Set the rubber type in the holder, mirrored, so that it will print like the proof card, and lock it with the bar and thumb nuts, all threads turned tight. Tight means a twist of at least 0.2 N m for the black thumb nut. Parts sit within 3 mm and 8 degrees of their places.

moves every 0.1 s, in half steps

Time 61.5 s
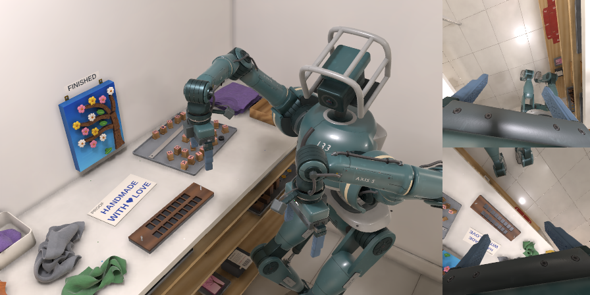C536 R481696502500600501541500409110e505653572 L545695426500600501458500591110e618657428

B520503536
B516503528
B511502520
B506501512
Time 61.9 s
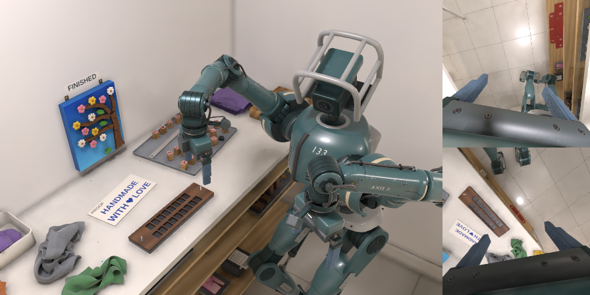C536 R479696488500600501549501413110e497653560 L550695418500600501450500587110e622657427

hold
hold
hold
hold
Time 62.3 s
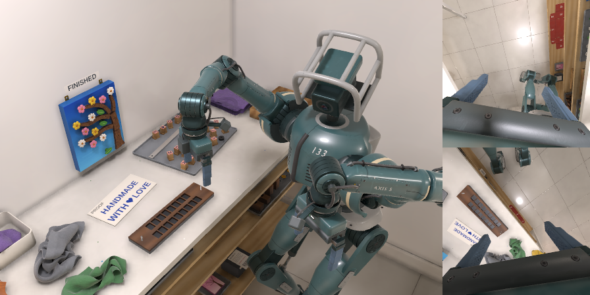C536 R479696488500600500550500413110e496653560 L551695418500600500450500586110e623657427

R498506514500500500460
R493516534500502500460
R486528567498508500460
R483540591498516502460
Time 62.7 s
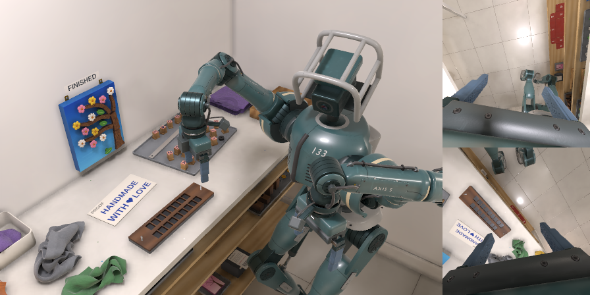C536 R478698492500600500549500413093e494653568 L551695418500600500450500586110e623657427

R480546611498528504460e486496617
R480548615498538504460e498498616
R480548619498546504463
R480550619500550504500e494530614
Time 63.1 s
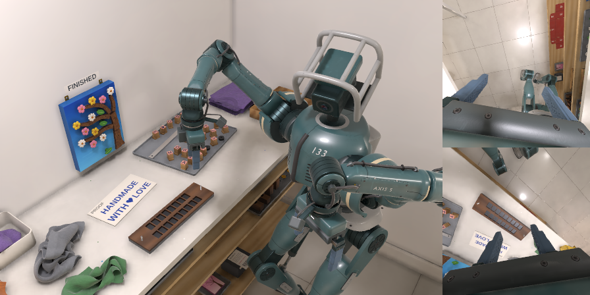C536 R474709519497600499524499403052e492653593 L551695418500600501450500586110e623657427

R478550621500552506500e488554614
R478548621500552506500e488570612
R478546623502552506500e498576608
R478544623502552506500e505584602
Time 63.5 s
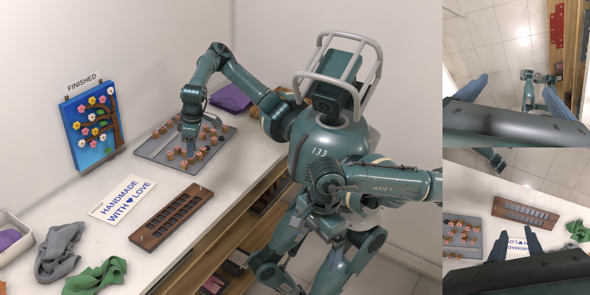C536 R469719544492600501486499401033e491667617 L551695418500600501450500586110e623657427

R476544623504552506500
R476542623504552506500
R478542625504552506500e533594581
R478540627504552506500
